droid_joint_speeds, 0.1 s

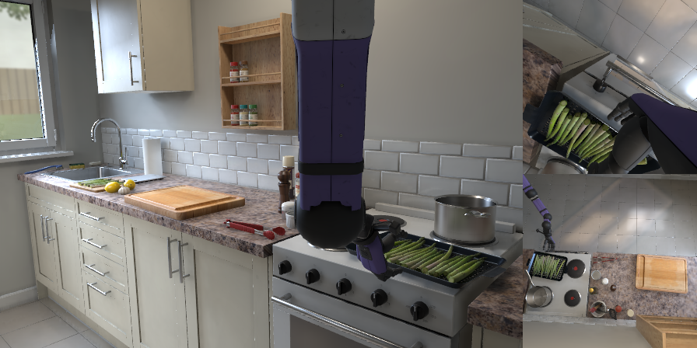R joints -38 3 81 38 -41 -168, 497 158 978, 98 -12 -15, -14 9 -99, 77, tips 15 -1 122, 21 86 123, 4 96 124, -13 96 120, -28 96 101. Torso joints 598. Base. Camera -434 -310 1345, 70 70 -16, 70 -71 -2

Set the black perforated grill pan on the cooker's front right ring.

[-0.38, -0.24, 0.32, 0.43, 0.06, -0.07, 0.13, 0.000, 0.000, 0.000, -0.001, 0.022, -0.005, 0.000, 0.000, 0.000, 0.000, 0.000, 0.000, 0.000, 0.000, 0.000, 0.000, 0.000, 0.000, 0.00]
